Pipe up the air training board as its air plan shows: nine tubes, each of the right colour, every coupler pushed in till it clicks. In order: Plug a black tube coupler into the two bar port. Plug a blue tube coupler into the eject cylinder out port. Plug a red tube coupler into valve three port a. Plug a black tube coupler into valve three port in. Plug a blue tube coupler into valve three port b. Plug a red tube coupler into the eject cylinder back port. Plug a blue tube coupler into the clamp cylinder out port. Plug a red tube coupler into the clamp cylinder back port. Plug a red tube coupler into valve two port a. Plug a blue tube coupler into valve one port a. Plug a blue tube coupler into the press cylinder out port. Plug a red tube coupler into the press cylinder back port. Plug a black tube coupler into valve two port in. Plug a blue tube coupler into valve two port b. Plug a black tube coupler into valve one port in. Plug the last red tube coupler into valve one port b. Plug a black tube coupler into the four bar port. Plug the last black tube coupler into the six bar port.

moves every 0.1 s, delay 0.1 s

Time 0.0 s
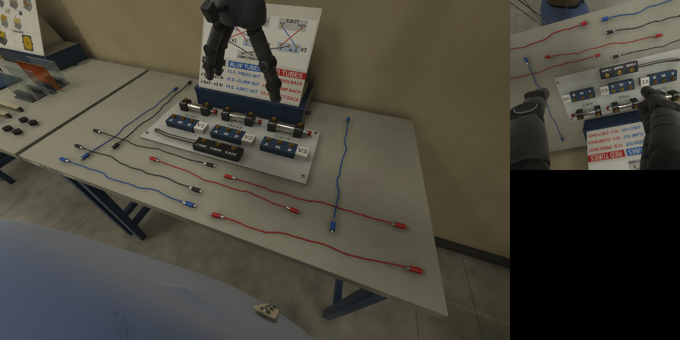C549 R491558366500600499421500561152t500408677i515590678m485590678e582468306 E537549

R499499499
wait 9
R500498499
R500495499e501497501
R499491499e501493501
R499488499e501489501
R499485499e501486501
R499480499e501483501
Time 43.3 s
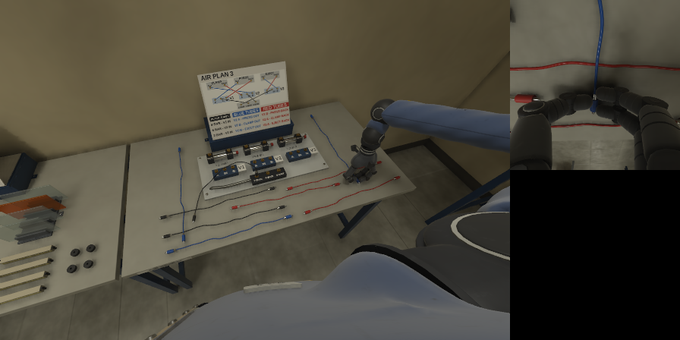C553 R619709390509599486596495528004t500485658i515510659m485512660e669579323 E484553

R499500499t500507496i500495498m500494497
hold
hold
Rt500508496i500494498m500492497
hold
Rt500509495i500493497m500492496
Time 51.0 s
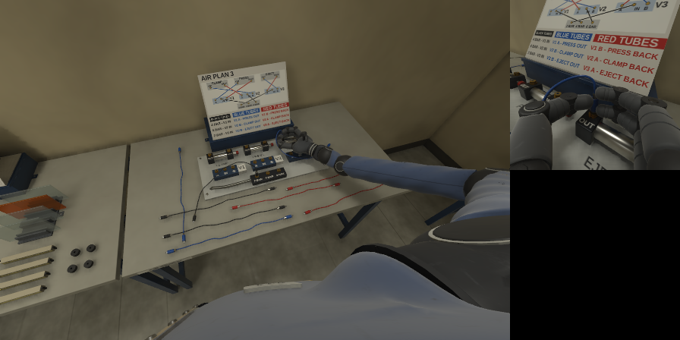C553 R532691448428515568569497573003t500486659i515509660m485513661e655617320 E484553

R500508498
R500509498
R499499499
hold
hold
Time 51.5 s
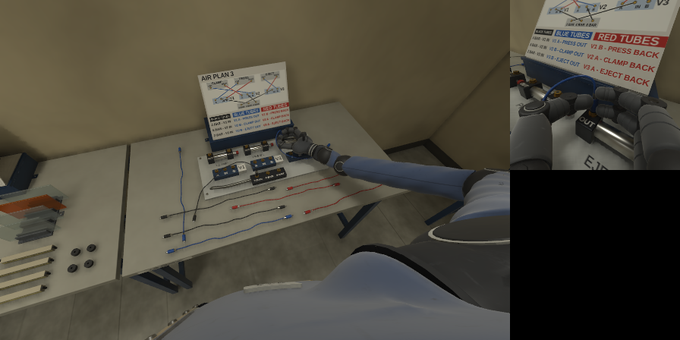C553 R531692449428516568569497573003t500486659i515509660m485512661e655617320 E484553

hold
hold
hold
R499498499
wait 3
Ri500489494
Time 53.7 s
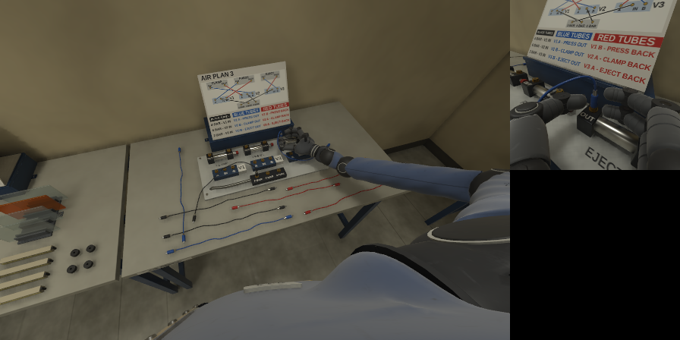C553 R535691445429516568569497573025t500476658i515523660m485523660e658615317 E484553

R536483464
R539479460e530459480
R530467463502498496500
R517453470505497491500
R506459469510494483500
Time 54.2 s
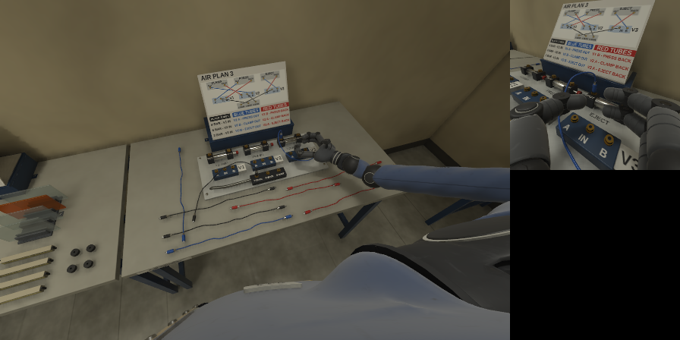C553 R553680426429517568568494573025t500476658i515523660m485523660e673594307 E484553

R501475463514491474500
R500486463517488469500
R499492467517486469500
R499495472517484469500
R499497474516483470500
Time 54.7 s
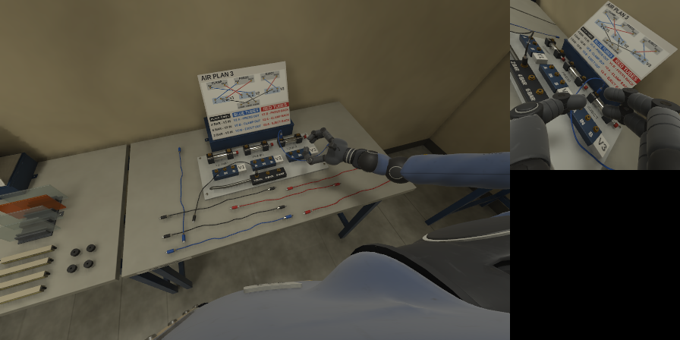C553 R555668408430534563541448575025t500476658i515523660m485523660e682569301 E484553

R500497476515482470500
R499497477515481471500
R499497477515479472500
R499497478514478472500
R499497479514476473500
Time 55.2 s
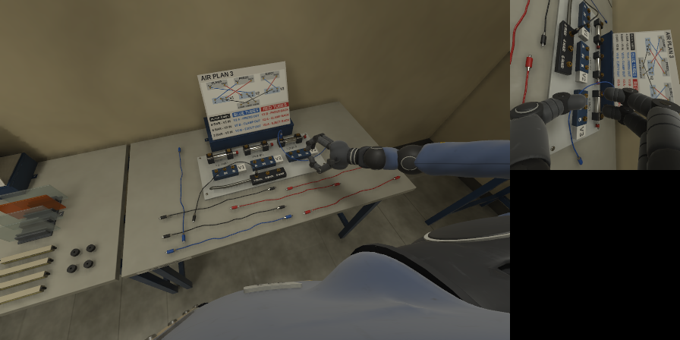C553 R555668395435554553480420557025t500476658i515523660m485523660e684556298 E484553

R499498480513475474500
R499499480512474475500
R499499480511473476500
R499499480511472477500
R498500480510471478500
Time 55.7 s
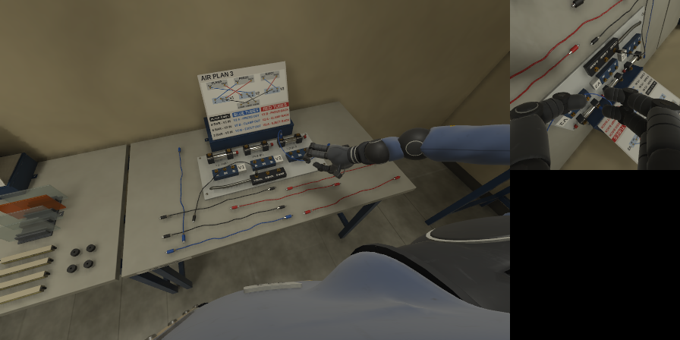C553 R556668384443572540426434513025t500476658i515523660m485523660e685552297 E484553

R498501481510470479500
R499501481509469480500
R498501481507468481500
R498503480506468482500
R498504480506467483500
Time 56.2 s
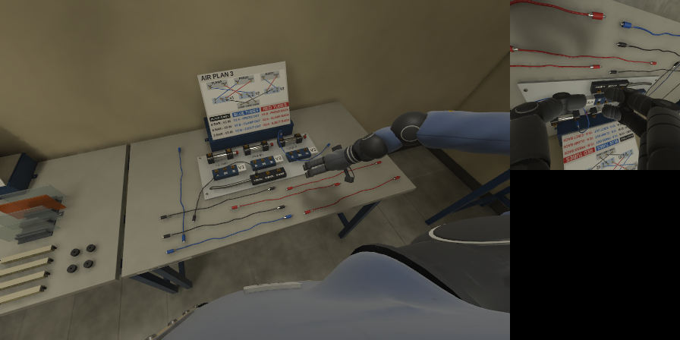C553 R556670373454585525417469454025t500476658i515523660m485523660e683556301 E484553

R498505479505466484500
R497506479504465485500e490523519
R497508479503464486500
R497510479501464488500
R498514478500464489500
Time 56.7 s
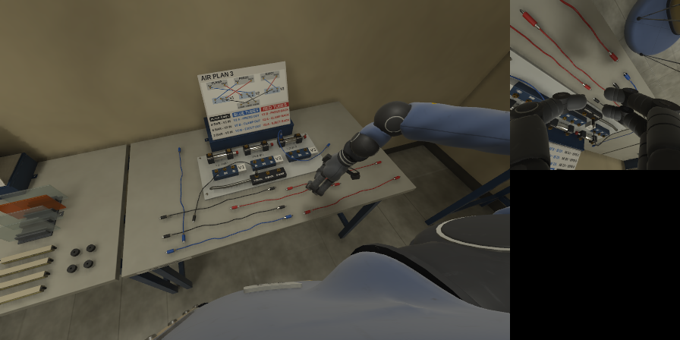C553 R556673362468594510459495409025t500476658i515523660m485523660e679568309 E484553

R498518477500464490500
R497522477499465491500
R497529478498468492500e482529520
R497535481497474494500e484520519
R498535485498483496500
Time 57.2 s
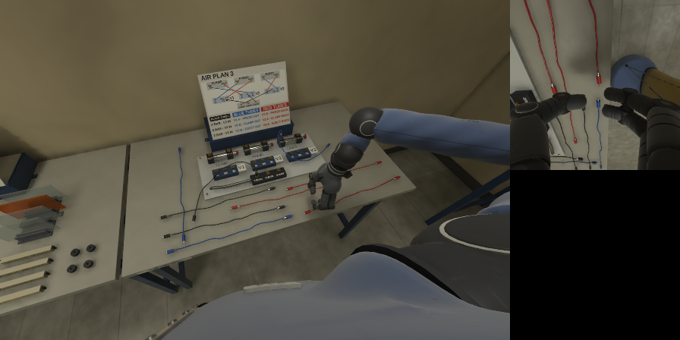C553 R556685350483598493523497403025t500476658i515523660m485523660e670584320 E484553

R499532489499493498500
R499526493
R499519496
R499509499
hold
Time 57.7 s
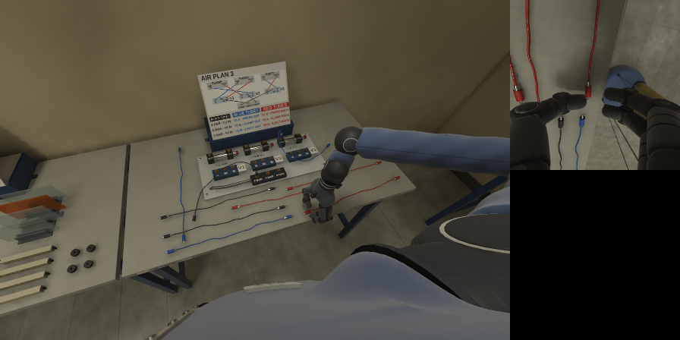C553 R556702345488599489538494408025t500476658i515523660m485523660e666592322 E484553

R499499499
hold
hold
R499500499
R499502500
R499503501
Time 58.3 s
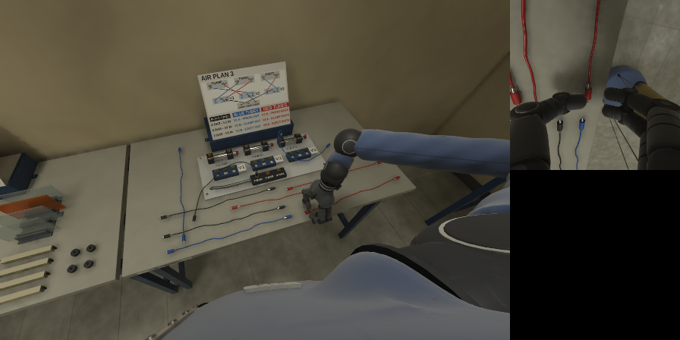C553 R556703345488599489538494408025t500476658i515523660m485523660e666592322 E484553

R500503502501501500500
R500503503
R499503503500501500500
R499503502500501500500
R499503502501501500500
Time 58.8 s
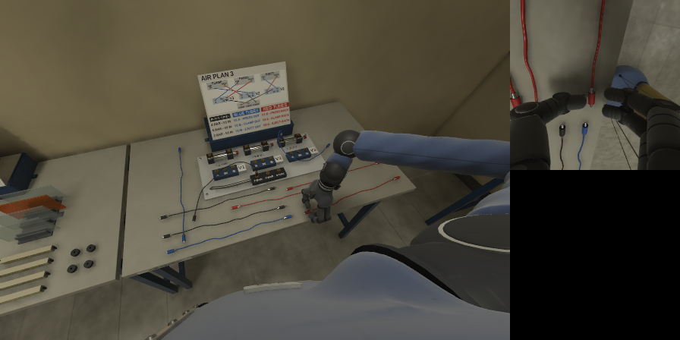C553 R556705347487599489536494407025t500476658i515523660m485523660e665593322 E484553

R500503501
R499503500
R499504499
R499504499
R500504499
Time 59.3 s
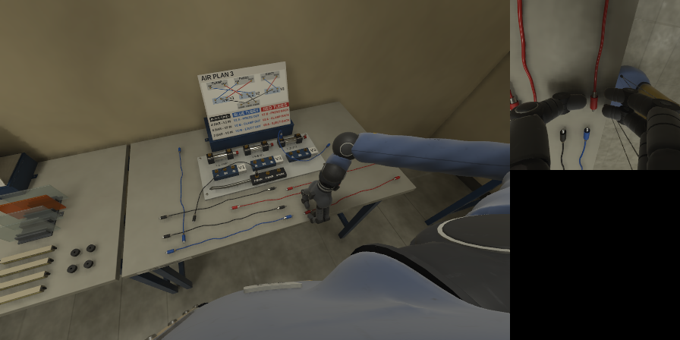C553 R556708348487599490536495407025t500476658i515523660m485523660e665594322 E484553

R500504499
R500504498
R499498499
Rt500500501i500500502
hold
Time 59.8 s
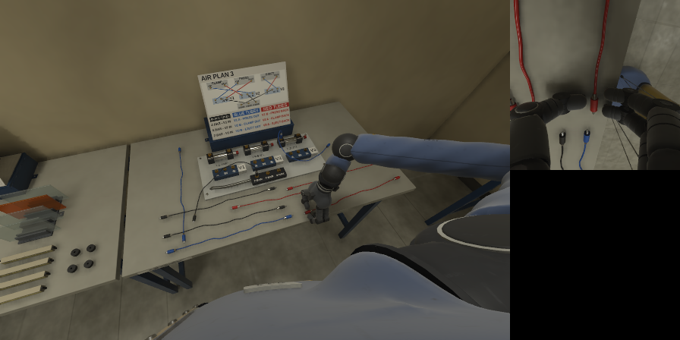C553 R556709348487599490536495407025t500476658i515523659m485523660e665595322 E484553

hold
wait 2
Rt500505500i500495501m500495500
Ri500495500
Rt500505500i500495500m500495500
Rt500503500i500495500m500495500
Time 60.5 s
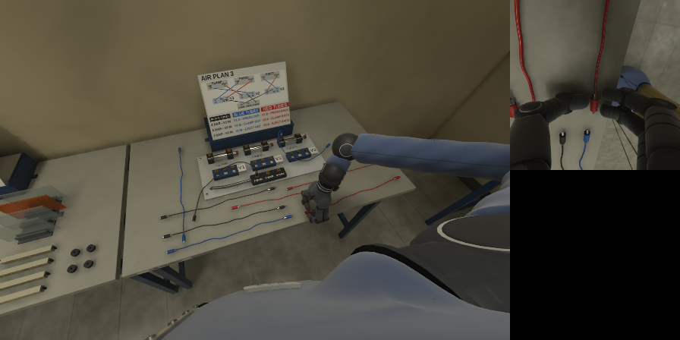C553 R556709348487599490536495407016t500480659i515518660m485519660e665595322 E484553

R499499498t500503500i500495500m500495500
Rt500503500i500496501m500495500
Rt500504500i500496501m500495500
Rt500504500i500496501m500495500
R500500499t500499499i500495500m500500499
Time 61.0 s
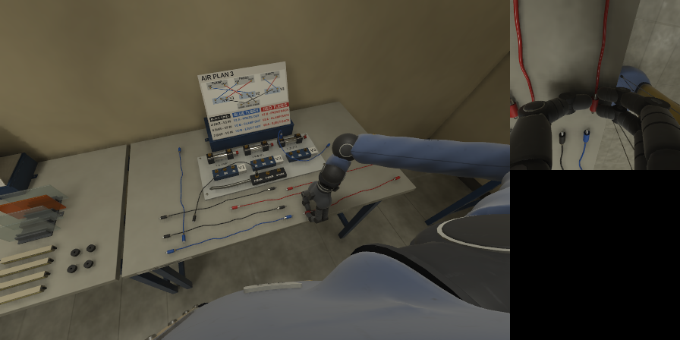C553 R556709348487599490536495407006t500484659i515512660m485512660e665595322 E484553

Rt500504497i500497498m500497498
Rm500496498
R499501499
Ri500498499
R499500499
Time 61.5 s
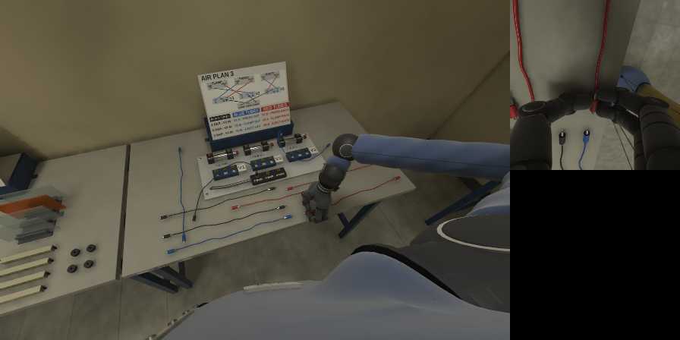C553 R556709348487599490536495407004t500485658i515511659m485512660e665595322 E484553

Rt500505498i500497499m500495498
hold
R499501499t500506498i500496499
hold
Rt500507497i500495499m500494498
hold
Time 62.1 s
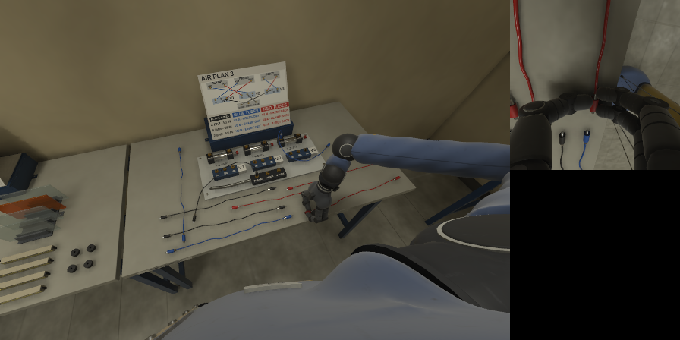C553 R556709348487599490536495407004t500485658i515511659m485512660e665595322 E484553

Rt500507496i500494498m500493497
hold
Rt500508495i500494497m500492496
R499495499
R499485500t500509495i500493497m500491496
R499474501500502501500
R498463504500507502500t500510494i500492496m500490495
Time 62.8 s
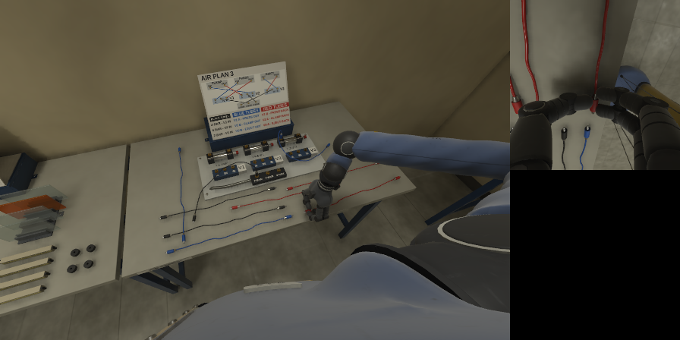C553 R556705348487599490535495407004t500485659i515511659m485512660e665594322 E484553

R497456509500514503500
R498457513498524506500t500512494i500491496
R497461516497532508500
R497468517497535510500t500513493i500491495m500489494
R497475517496535511500
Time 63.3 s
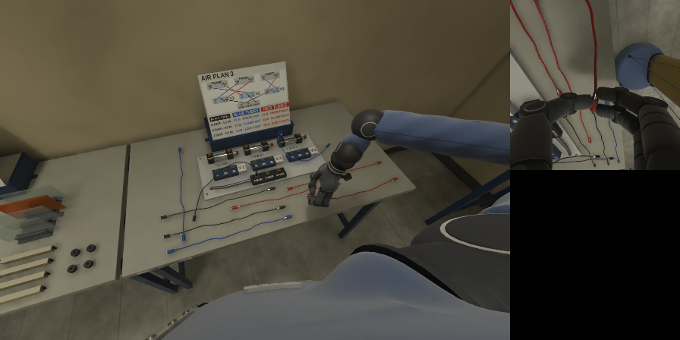C553 R555684355475597496495495400003t500486659i515510660m485512661e672580318 E484553

R497479518494535512500t500514491i500489494m500487493
R497483518492535513500
R497486518491534513500
R497488518490534514500
R497490519489533515500
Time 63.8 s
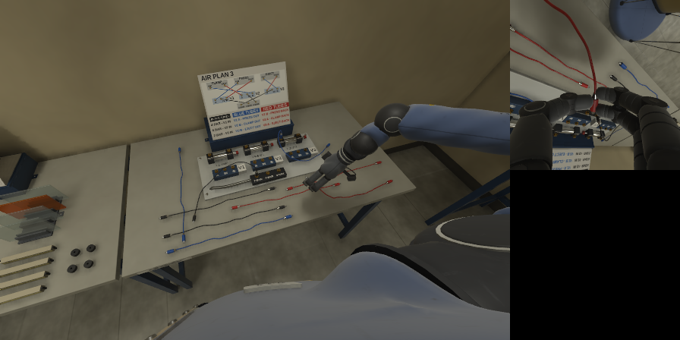C553 R553675366456589506438474426003t500486659i515510660m485512661e679567308 E484553

R497491519488532516500
R497493519487531516500
R497494518486530517500
R497495519485530518500
R498497519484529518500
